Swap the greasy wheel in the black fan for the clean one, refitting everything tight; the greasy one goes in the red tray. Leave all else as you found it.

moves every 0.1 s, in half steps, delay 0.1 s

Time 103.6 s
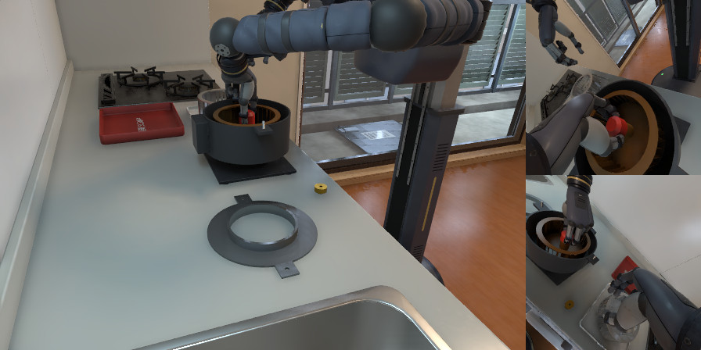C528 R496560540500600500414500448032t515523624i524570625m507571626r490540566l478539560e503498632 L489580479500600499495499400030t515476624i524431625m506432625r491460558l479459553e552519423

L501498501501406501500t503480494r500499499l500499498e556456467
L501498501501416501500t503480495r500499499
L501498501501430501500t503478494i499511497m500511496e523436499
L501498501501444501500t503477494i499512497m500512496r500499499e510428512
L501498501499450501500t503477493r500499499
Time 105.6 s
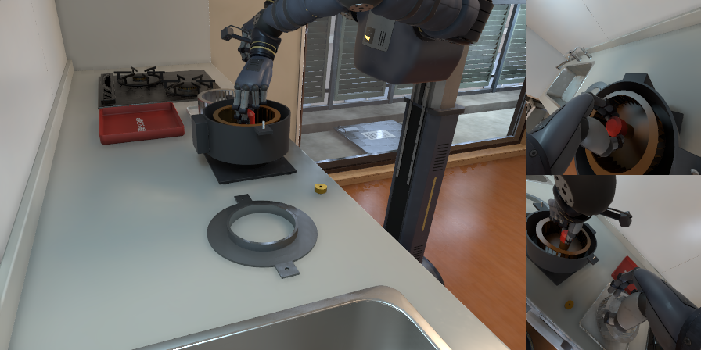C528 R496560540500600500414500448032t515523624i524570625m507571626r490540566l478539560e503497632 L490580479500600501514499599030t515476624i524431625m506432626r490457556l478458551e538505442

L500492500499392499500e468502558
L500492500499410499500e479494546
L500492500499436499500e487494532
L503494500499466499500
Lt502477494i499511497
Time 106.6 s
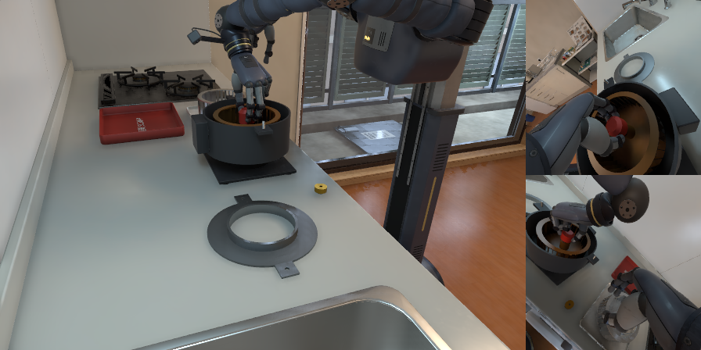C528 R496560540500600500414500448041t515519624i524575625m507575625r490540566l478539560e503498632 L490578479500600500448500585029t516476624i524432625m506433625r490457556l478458551e533504452

L501448499500516500500e514450502
L505432494500524500500e524430501
L513422477500534500500
R501500493 L525426453500542500500e557428457
R498500465 L537452425500542500500e572436438
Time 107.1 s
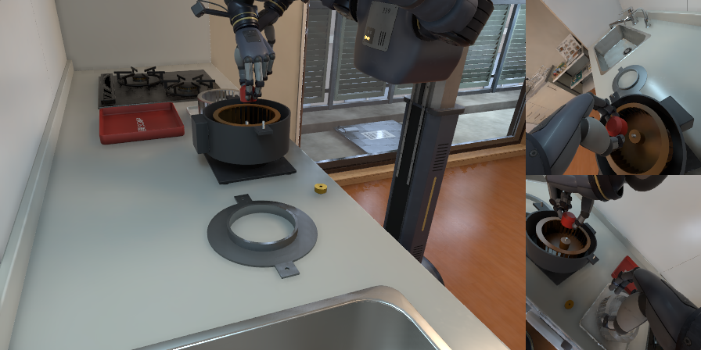C528 R496560540500600499414500448046t515516624i524577625m507577625r490540566l478539560e503498632 L491562476500600500468500595029t516476624i524432625m506433625r490457556l478458551e538492450

R492502435 L545482408500538500500e578462423
R487506408501502499500 L548500400500536500500e585486413
R484506394 L548502400500536500500e591506407
R485506390500502500500 L549500401499536499500
R487504391499502501500 L550498404499536499500t500477493
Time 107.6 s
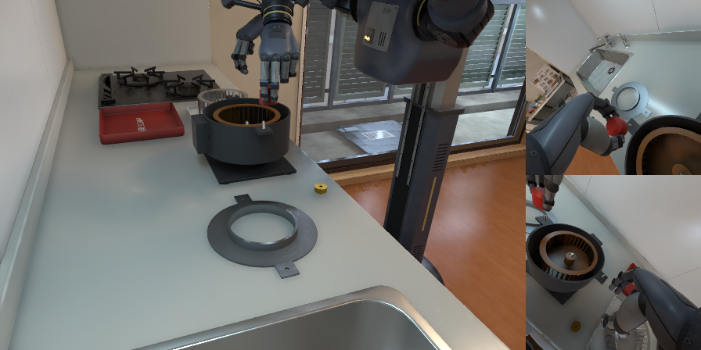C528 R493561519501600501414501449046t515516624i524577625m507577625r490540566l478539560e496494612 L503559451500600500503500600029t516476624i524432625m506433625r490457556l478458551e559484430

R487506394499502501500 L550498404500536500500
R487508394499502501500 L548500408500534500500
R491516393499502501500 L541500418500530500500e609558440
R496522397 L532500437500524500500e586562455
R497524412499502501500 L517500464499514499500
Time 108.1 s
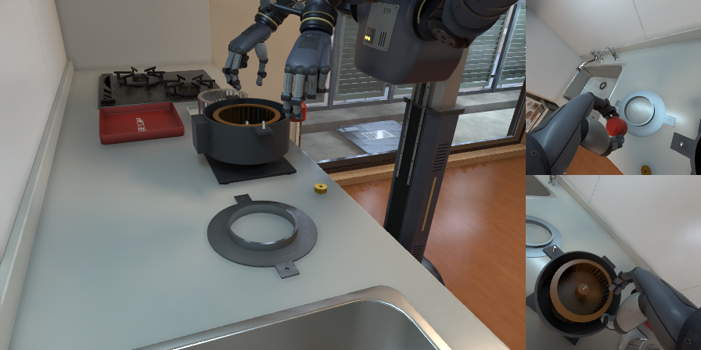C528 R490564491500600500413501451046t515516624i524577625m507577625r490540566l478539560e493496583 L515558427500600501533500594029t515476624i524432625m506432625r490457556l478458551e589494410

R499520434 L505498489
R499512466
hold
hold
hold
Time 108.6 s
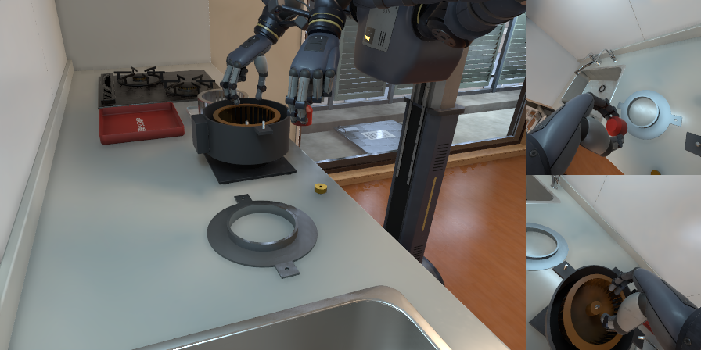C528 R490568479500600500413500451046t515516624i524577625m507577625r490540566l478539560e494500568 L516558424500600500537500593029t515476624i524432625m506432625r490457556l478458551e595499407

hold
hold
hold
R499498501
hold
hold
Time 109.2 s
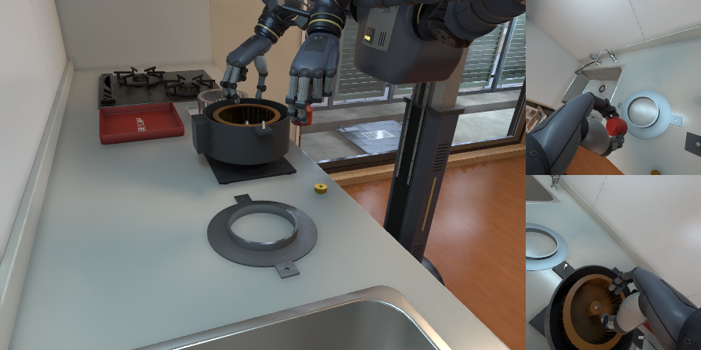C528 R490568479500600500413500451046t515516624i524577625m507577625r490540566l478539560e494500568 L517558424500600500537500593029t515476624i524432625m506432625r490457556l478458551e595499407

R500506500t500501500m500499500
R501532501t500503500i500499500
R501562501t501510499i499496500m500495499r500500499l501500499
R500576500t500502500i500499500m500498499r500500501l501500500
R500574500t500509499i500495500m500494499r500500499l500501499
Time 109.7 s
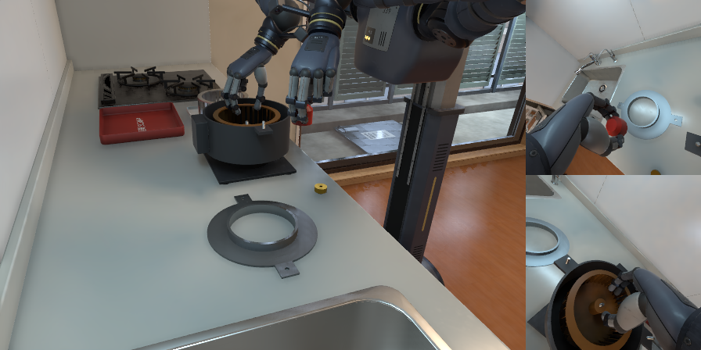C528 R490576479500600500413500451037t516522624i523575625m507574625r490540565l479539559e494503567 L517558424500600500537500593029t515476624i524432625m506432625r490457556l478458551e595499407

R501558501t499497501i500500501m500501501r500500501l500500501
R501540501
R500520500i500501500
R500506500
hold
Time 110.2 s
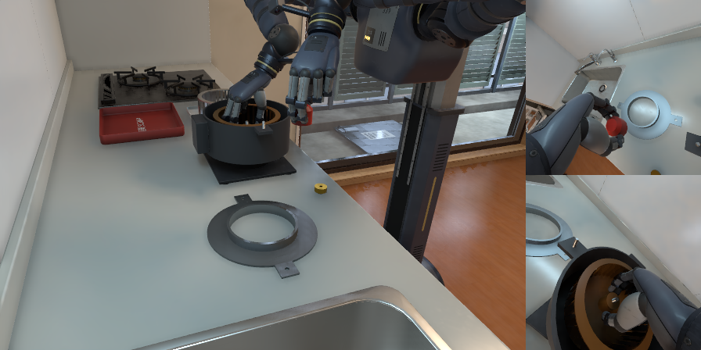C528 R490588479500600500413500451039t515520625i524574625m507574626r490540566l479539560e493511565 L517558424500600500537500593029t515476624i524432625m506432625r490457556l478458551e595499407

hold
Rt501506500i500495500m500494500
hold
Rt500506500i500495500m500494500
Rt500505500i500495500m500494500
Rt500500499i500495500m500494500
Ri500495500m500499500
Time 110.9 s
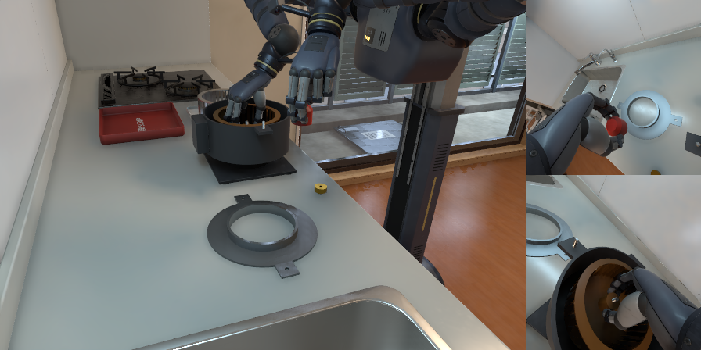C528 R490588479500600500413500451027t515526625i524568625m507567626r490540566l479539560e493511565 L517558424500600500537500593029t515476624i524432625m506432625r490457556l478458551e595499407

Rt500507498i500498499m500497498r500500499l500500499
Rt501518496i499495498m499494497r500500497l500500498
Rt502523494i499493497m499491496l501500497
Ri499492497r500500497
R500492500i499491497r500500497l501501497
R500482500t502519495i498490498m500491497r500500497
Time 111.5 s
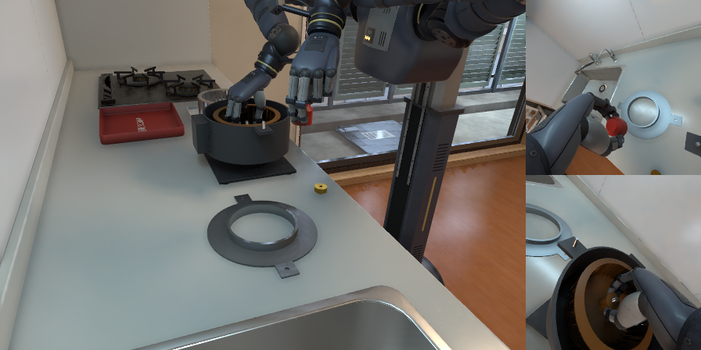C528 R490588479500600500413500451023t515528624i524566625m506565625r490540563l479539557e493511565 L517558424500600500537500593029t515476624i524432625m506432625r490457556l478458551e595499407

R500472500t502520494m500490496r500500497l500500498
R500468500t502522493i498488497m500489496r500500497l500500498
R500468500l500500498
R500468500r500501497l500501498
R500466500l500501498
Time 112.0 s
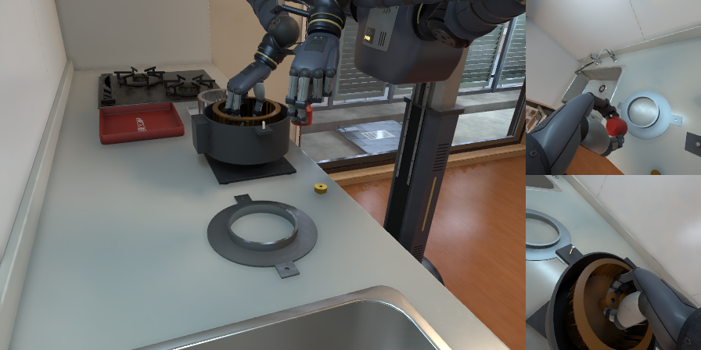C528 R490582479500600500413500451022t515528624i524566626m506565625r491540559l479540554e493508566 L517558424500600500537500593029t515476624i524432625m506432625r490457556l478458551e595499407

R501466501
R501468501r499501499l500501499
R501468501
R500464500
R500456500m500490496r500502499
